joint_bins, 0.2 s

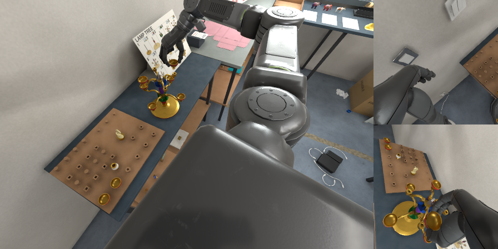R joints 82 81 -85 72 124 -71 -69, 428 -518 281, 0 0 -100, 60 80 0, 35, tips 15 21 124, 24 70 125, 6 71 125, -10 43 56, -22 41 51. L joints 101 44 -57 93 83 -116 46, 445 241 541, -26 0 -97, -97 0 26, 96, tips 15 12 123, 21 -106 124, 4 -106 125, -13 -107 122, -28 -104 102. Torso joints 380. Base. Head -55 57. Camera 33 -59 699, 31 -44 -84, -82 -58 0

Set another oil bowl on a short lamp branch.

131 127 117 125 133 133 122 53 128 128 128 128 128 128 128 128 128 128 128 128 128 128 128 128 128 128 128 128 128 128 255 128 128 128 128 128 128 128 128 128 128 128 128 128 128 128 128 128 128 128 128 128
